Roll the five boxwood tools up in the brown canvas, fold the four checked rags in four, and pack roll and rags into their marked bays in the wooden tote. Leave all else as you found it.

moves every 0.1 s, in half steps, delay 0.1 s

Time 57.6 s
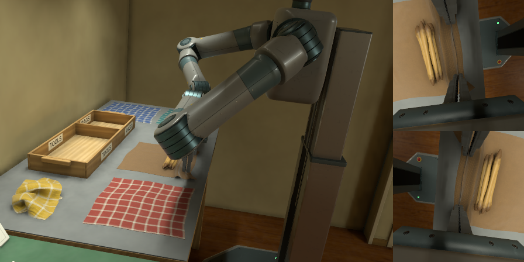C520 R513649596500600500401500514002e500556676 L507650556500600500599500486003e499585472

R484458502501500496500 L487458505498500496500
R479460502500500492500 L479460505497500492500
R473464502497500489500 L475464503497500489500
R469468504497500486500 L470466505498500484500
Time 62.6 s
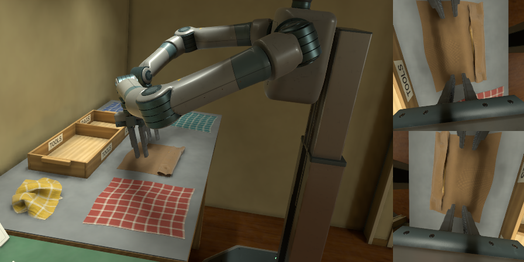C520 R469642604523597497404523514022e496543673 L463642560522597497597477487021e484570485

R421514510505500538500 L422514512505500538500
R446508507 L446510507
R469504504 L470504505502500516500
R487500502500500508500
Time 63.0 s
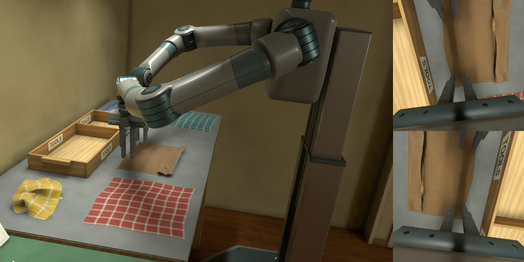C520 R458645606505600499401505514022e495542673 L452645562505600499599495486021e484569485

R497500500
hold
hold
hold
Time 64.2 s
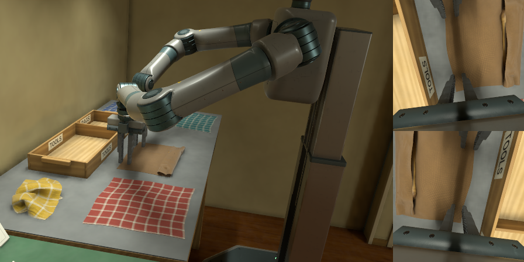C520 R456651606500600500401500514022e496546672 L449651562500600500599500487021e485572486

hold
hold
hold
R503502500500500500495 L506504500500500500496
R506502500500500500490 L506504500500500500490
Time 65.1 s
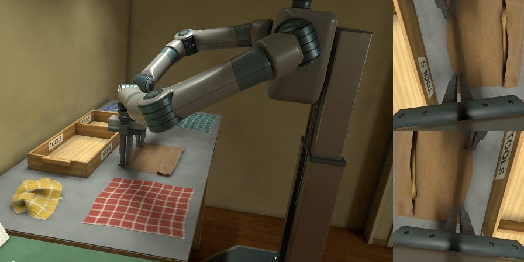C520 R456652606499600500401499514009e496547672 L450652562500600500599500487009e485572486

L508504497
R510502501 L510504496500500500495
R510502501500500497500 L510504496
R510502501 L510504496e497496500
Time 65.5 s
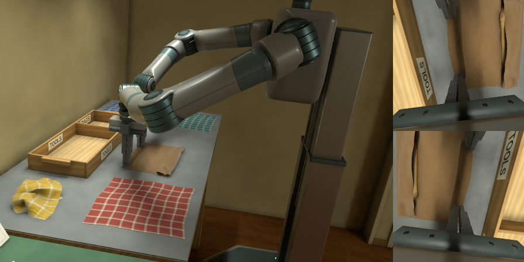C520 R457652606499600500401499514005e496547673 L450652562499600500599501487001e486573485

R507502501501500499490 Le496496502
Re497498494
R504502501
hold
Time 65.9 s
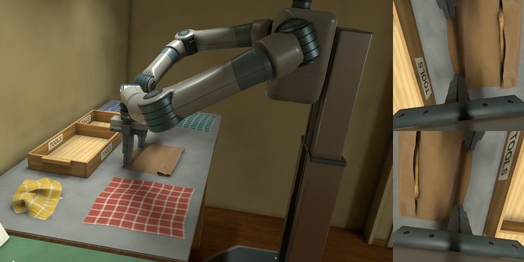C520 R458652606500600500401500514002e496547673 L451652562499600501599501486001e485572485

hold
hold
R507486501500500500500 L508488497
R513468501500500503500 L514470497499500501500
R517448500 L521450495499500504500
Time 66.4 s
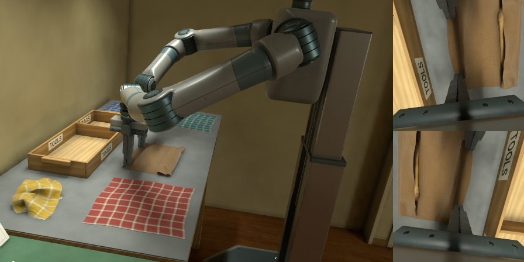C520 R458652606500600500401500514002e496546672 L451652562499600501599501486001e485572485

R521432498500500506500 L525432497500500506500
R528428496500500508500 L532426495500500508500
R532426498503500511500e500450520 L535426495502500510500
R538428495502500513500 L541428495502500513500
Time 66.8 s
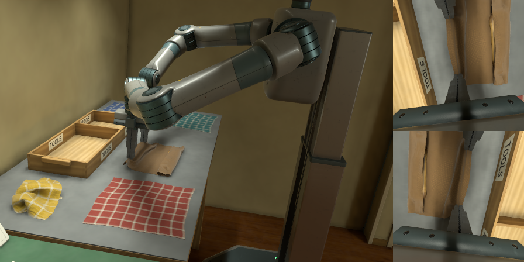C520 R461643605497600500401497514002e496541676 L455643562497600501599503486001e485569481

R544430495503500514500 L545432493502500516500
R549434495503500514500 L551434493502500516500
R555438494503500517500 L555438492502500516500
R562446493503500517500 L561444491502500516500
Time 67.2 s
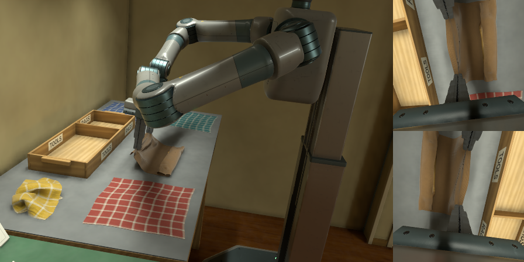C520 R467633605490599501401490514002e497534679 L461633561489599502598511486001e485566477

R566452491503500517500 L566452491500500517500
R572458491503500517500 L570458490502500518500
R575464491502500518500 L573464490502500518500
R578474491502500518500 L578474488502500518500
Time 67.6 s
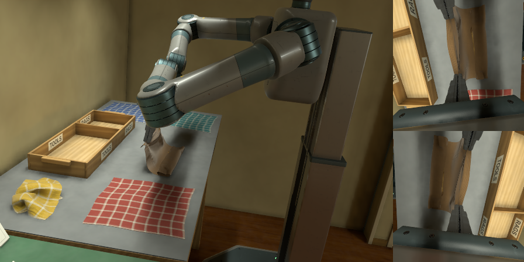C520 R476625603481598503403481513002e497530681 L470625560480598503597520487001e486565473

R579484490503500520500e491514480 L580484488502500518500
R580496491503500520500e488524469 L582496489502500521500
R580506491503500520500e486536459 L582506489502500521500
R579516490502500521500 L579516490502500521500
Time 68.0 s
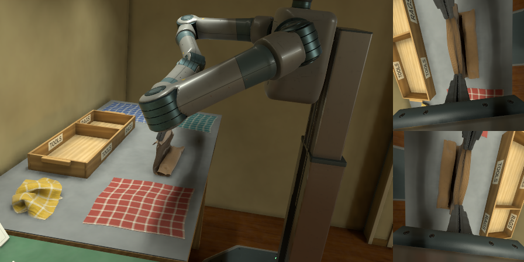C520 R487622602471596504405470513002e496532679 L481622558471595504595530487001e488568472

R576524490503500523500 L576524490502500521500
R573534490503500523500 L572534491502500521500
R566540491505500521500 L556534493502500518500
R548532493502500516500 L535526495
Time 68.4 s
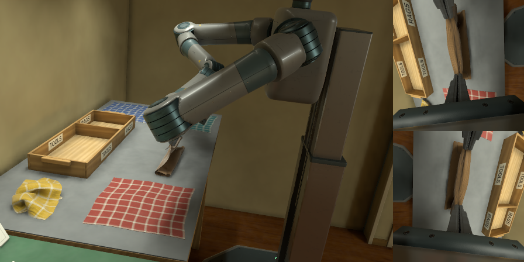C520 R497625600461592505409461513002e494541672 L491625557461592506591539487001e492575474

hold
hold
hold
hold
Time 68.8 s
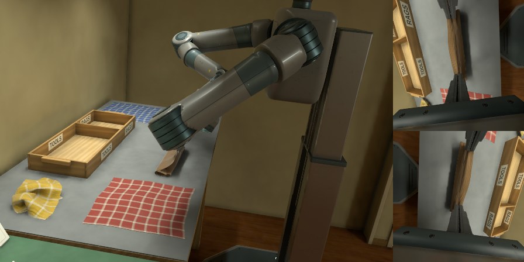C520 R504629599454589506412454512002e494549666 L497629556455589506588545488001e494580475

hold
R507508501501500499500 L510508501
R513520501 L517518500499498499500
R517532500501502496500 L525532499
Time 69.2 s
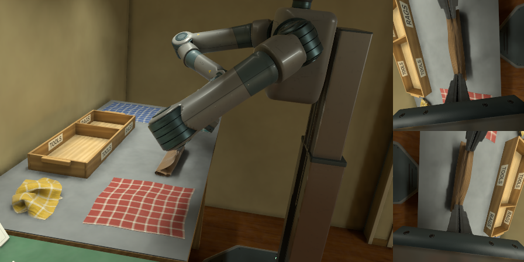C520 R505630599454589506412454512002e494550666 L497629556455589506588545488001e494580475

R520540500501502496500 L528542499500498497500
R521546498501502499500e505534491 L530550498500500500500
R521550498501500501500 L527552498500500503500
R518548498502500504500 L523550497500500506500
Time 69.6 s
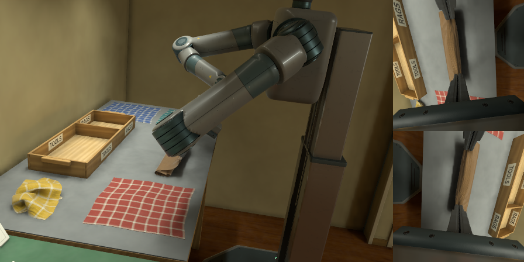C520 R507636599456590507411455512002e495554665 L501636556456590506589544488001e497584475

R517542500500500506500 L518544498e518520495
R514530500 L513530498502500504500e511510497
hold
hold
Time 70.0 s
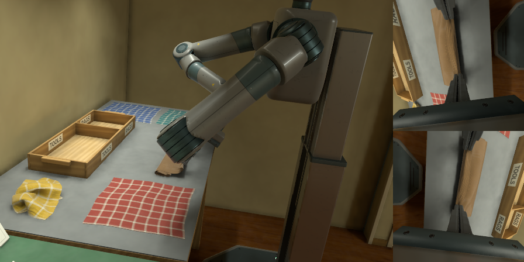C520 R509642599454588507412453512002e497560663 L503642555454589506588546488001e500588475

hold
L501500501
hold
R501498501500500500529 L501498501500500500529
hold
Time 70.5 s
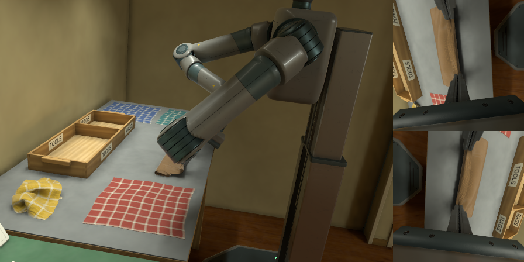C520 R510643599454588507413453512002e497561662 L504643555454588506588547488001e501588474

hold
hold
hold
hold
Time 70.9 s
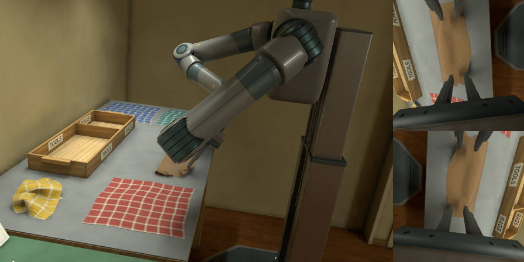C520 R510643599454588507412453512031e497561663 L504643555454588506588547489030e501588474

hold
hold
hold
R500498500500500500506 L501498501499500499506
R493490493500500492500 L496490510498500493500
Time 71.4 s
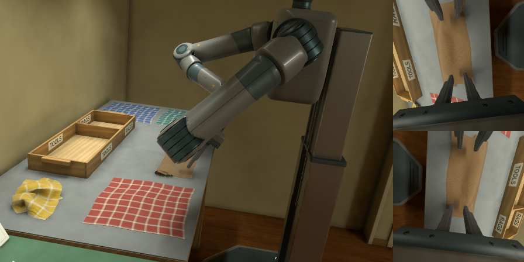C520 R510643599454588507412453512031e497561663 L504643555454588506588547489030e501588474

R483480483498500484511 L488478519498500484514
R470468477497500475500 L475468529497500475500
R461464474496500466511 L468464533495500468510
R453468480495500459500 L460468531493500461500
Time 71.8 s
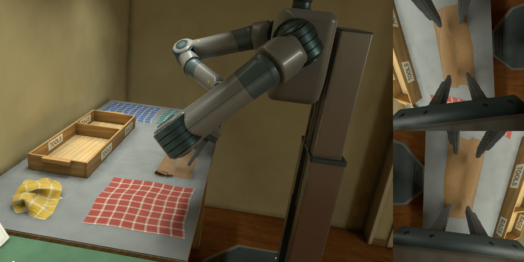C520 R507641597459591507410459512045e496557664 L502641557459591505590541488045e498586476

R449476487493500455510 L454478525493500455511
R446488496493500452500 L450488518495500451500
R448496500490500452504e505444541 L449496515495500451504
R453512503491500461500 L456512511498500459500
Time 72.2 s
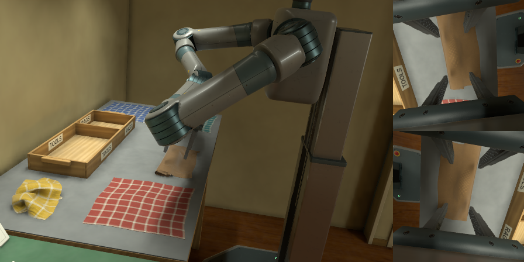C520 R499638595483599504402483513071e494545670 L494637562483599501598517487070e492578478

R463530501492500470500 L466530506498500470500
R479550502 L480550503500500483500
R490562502 L490562502
R499564501 L499564501
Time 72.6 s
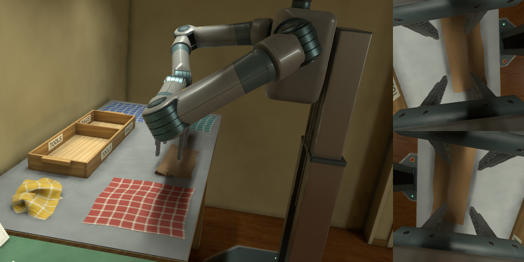C520 R493642595499600501401499513070e495542673 L489642563500600500599500486070e490575478

R500558500 L501558501
R503540500 L503540500500500500500
hold
R503508500500500500500
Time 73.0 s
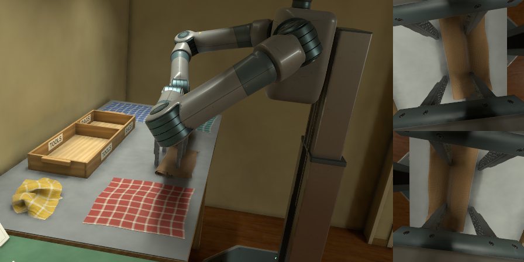C520 R493651595500600501401500513070e496548672 L488650563500600500599500487070e492579479

hold
hold
hold
R501498501500500500497 L500498500500500500497
hold
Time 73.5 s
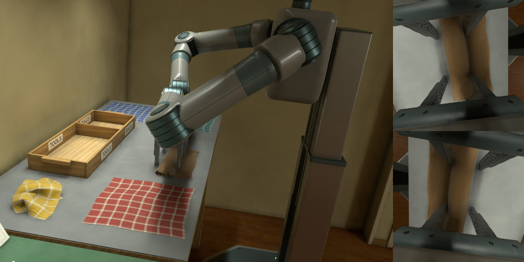C520 R493651595500600501401500513070e497549672 L489651563500600500599500486070e492580479

R501498501500500500497 L501498501500500500497
hold
R500500500500500500497 L503498500500500500497
hold
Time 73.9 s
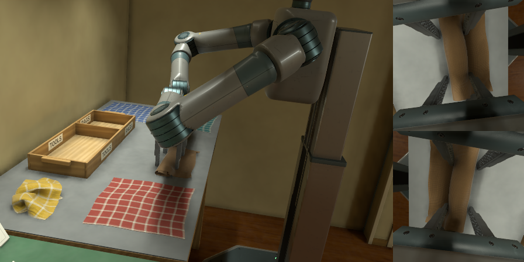C520 R493651595500600501401500513064e497549672 L488651563501600500599499486064e492580479

R503500500500500500497 L501498499500500500497
R503498500
R503498500500500500497 L501498501500500500497
hold
